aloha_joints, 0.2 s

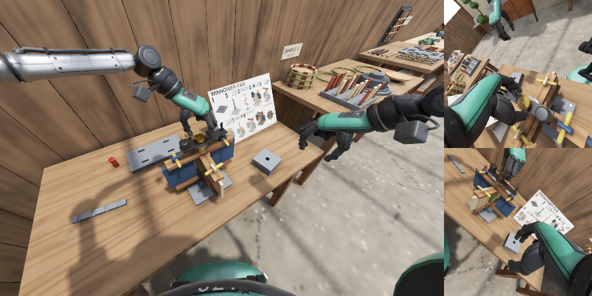R joints -1 62 23 132 84 -83 -8, 381 -281 291, 0 1 -100, 76 64 0, 50, tips 15 14 124, 24 79 125, 6 79 125, -10 40 66, -22 39 59. L joints 113 37 -111 90 135 -57 -56, 487 46 281, -1 1 -100, 8 100 1, 40, tips 15 -19 124, 24 -74 125, 7 -74 126, -10 -41 65, -21 -40 58. Torso joints 277. Base. Head -3 41. Camera 123 -5 591, 68 -4 -73, -6 -100 1
[1.973, 0.645, -1.931, 1.571, 2.353, -0.997, -0.985, 0.41, 0.015, -0.019, 0.124, 0.024, -0.074, 0.125, 0.007, -0.074, 0.126, -0.010, -0.041, 0.065, -0.021, -0.040, 0.058, -0.015, 1.079, 0.408, 2.297, 1.458, -1.452, -0.137, 0.52, 0.015, 0.014, 0.124, 0.024, 0.079, 0.125, 0.006, 0.079, 0.125, -0.010, 0.040, 0.066, -0.022, 0.039, 0.059, 0.277, 0.000, 0.000, 0.000, -0.059, 0.724]

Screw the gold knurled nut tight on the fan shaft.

[2.164, 0.696, -2.130, 1.799, 2.151, -0.670, -0.399, 0.42, 0.015, -0.019, 0.124, 0.024, -0.074, 0.125, 0.007, -0.074, 0.126, -0.010, -0.040, 0.066, -0.021, -0.040, 0.060, -0.017, 1.077, 0.409, 2.297, 1.457, -1.452, -0.139, 0.52, 0.015, 0.014, 0.124, 0.024, 0.079, 0.125, 0.006, 0.079, 0.125, -0.010, 0.040, 0.066, -0.021, 0.039, 0.059, 0.277, 0.000, 0.000, 0.000, -0.059, 0.724]
